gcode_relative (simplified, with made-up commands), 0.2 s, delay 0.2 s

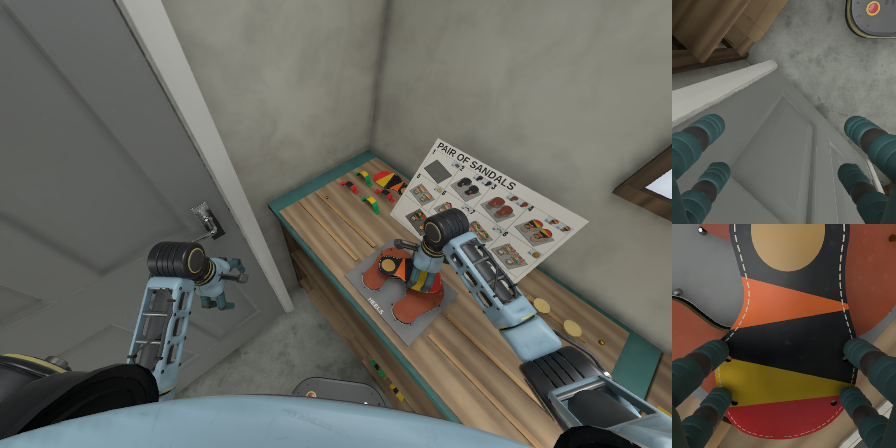R 451 -193 934, 0 -2 -100, 98 -21 0, 73, tips 18 -43 131, 19 46 131, -19 47 131, -19 -45 131. L 342 314 962, 18 0 -98, -98 0 -18, 76, tips 18 47 131, 19 -46 131, -19 -46 131, -19 47 131. Base. Head 6 53. Camera 126 8 1566, 60 7 -80, 11 -99 0

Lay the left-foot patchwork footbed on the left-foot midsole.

T1 G91 G1 X4.4 Y5.8 Z0.8 A0.1 B-0.3 C5.6 S58.4
T2 G91 G1 X0.0 Y0.0 Z0.0 A0.0 B0.0 C0.0 S76.4
